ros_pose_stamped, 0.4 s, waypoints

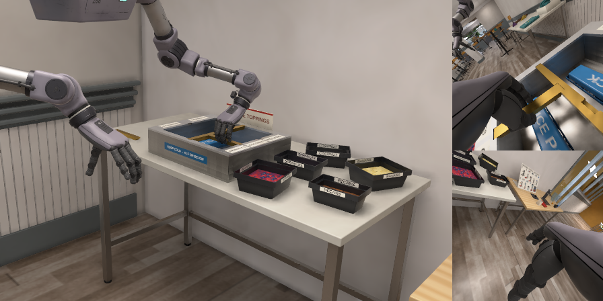R 270 -281 1014, 0 0 -100, 97 25 0, 96, tips 15 -12 123, 26 105 124, 5 106 125, -16 106 122, -40 102 103. L 260 442 906, -7 2 -100, 42 91 -1, 18, tips 14 -30 124, 22 -64 126, 5 -63 126, -12 -61 122, -30 -57 109. Base. Camera 899 -1151 1427, -35 88 -31, 93 38 4
right_pose: {position: {x: 0.2697, y: -0.2808, z: 1.0140}, orientation: {x: 0.613, y: 0.790, z: -0.002, w: 0.001}}
right_gripper: {position: 0.0960}
right_thumb: {thumb_x: 0.0150, thumb_y: -0.0121, thumb_z: 0.1231}
right_index: {index_x: 0.0259, index_y: 0.1054, index_z: 0.1244}
right_middle: {middle_x: 0.0050, middle_y: 0.1063, middle_z: 0.1253}
right_ring: {ring_x: -0.0161, ring_y: 0.1062, ring_z: 0.1217}
right_little: {little_x: -0.0397, little_y: 0.1020, little_z: 0.1032}
left_pose: {position: {x: 0.2597, y: 0.4424, z: 0.9058}, orientation: {x: -0.217, y: -0.975, z: -0.002, w: 0.037}}
left_gripper: {position: 0.0183}
left_thumb: {thumb_x: 0.0144, thumb_y: -0.0298, thumb_z: 0.1245}
left_index: {index_x: 0.0219, index_y: -0.0636, index_z: 0.1259}
left_middle: {middle_x: 0.0050, middle_y: -0.0627, middle_z: 0.1259}
left_ring: {ring_x: -0.0120, ring_y: -0.0612, ring_z: 0.1221}
left_little: {little_x: -0.0301, little_y: -0.0567, little_z: 0.1093}
base: {forward: 0.0000, left: 0.0000, turn_left: 0.000}

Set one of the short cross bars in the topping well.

right_pose: {position: {x: 0.2696, y: -0.2806, z: 1.0141}, orientation: {x: 0.613, y: 0.790, z: -0.002, w: 0.001}}
right_thumb: {thumb_x: 0.0150, thumb_y: -0.0120, thumb_z: 0.1231}
right_ring: {ring_x: -0.0161, ring_y: 0.1062, ring_z: 0.1218}
left_pose: {position: {x: 0.2596, y: 0.4427, z: 0.9055}, orientation: {x: -0.217, y: -0.975, z: -0.002, w: 0.037}}
left_gripper: {position: 0.0334}
left_thumb: {thumb_x: 0.0148, thumb_y: -0.0230, thumb_z: 0.1242}
left_index: {index_x: 0.0229, index_y: -0.0709, index_z: 0.1254}
left_middle: {middle_x: 0.0050, middle_y: -0.0705, middle_z: 0.1249}
left_ring: {ring_x: -0.0132, ring_y: -0.0707, ring_z: 0.1220}
left_little: {little_x: -0.0326, little_y: -0.0670, little_z: 0.1093}
base: {forward: -0.0002, left: 0.0003, turn_left: 0.000}
